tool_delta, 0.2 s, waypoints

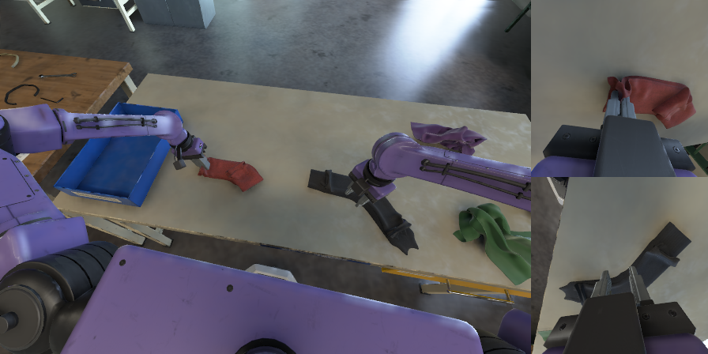R 265 545 245, -1 100 0, -48 -1 87, 34. L -224 628 408, 27 96 -2, 96 -28 -7, 6. Base. Head 12 60. Camera 1466, 0 87 50, 100 0 0

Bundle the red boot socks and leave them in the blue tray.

R462443511500500503500 L500500501500500500497 B500500500
